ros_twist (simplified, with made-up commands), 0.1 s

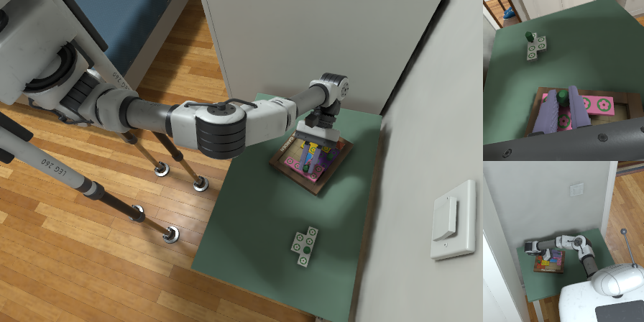R 743 157 845, 3 -81 -59, -100 -5 2, 16. Camera 810 -165 1577, -30 33 -90, 89 44 -13

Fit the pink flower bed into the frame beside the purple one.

twist: {linear: {x: 0.001, y: -0.001, z: -0.049}, angular: {x: 0.11, y: -0.07, z: -0.08}}
gripper: {position: 0.000}
